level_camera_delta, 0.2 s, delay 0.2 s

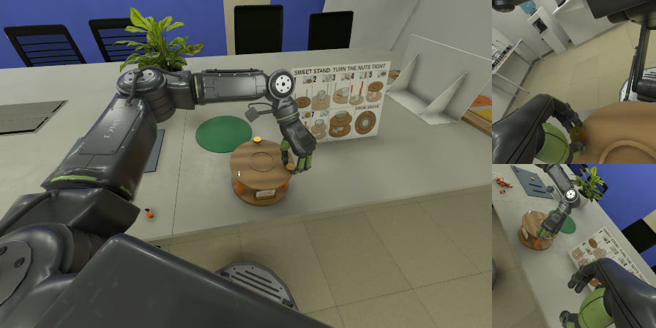R 436 167 190, 1 100 -3, -63 3 77, 36, tips 15 21 125, 23 72 125, 6 73 125, -10 40 66, -22 39 60. L 133 384 310, 0 100 -1, -63 1 77, 18, tips 16 -31 124, 25 -65 125, 6 -63 126, -10 -43 56, -22 -42 50. Base. Head 20 50. Camera 511, 0 77 64, 100 0 0

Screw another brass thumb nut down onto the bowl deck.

R499500500500500500501t500500500i500500500m500500500r500500499l500500500 L500500499500495500485t499475490i498515495m500514494r500501500l500500500 B500500500
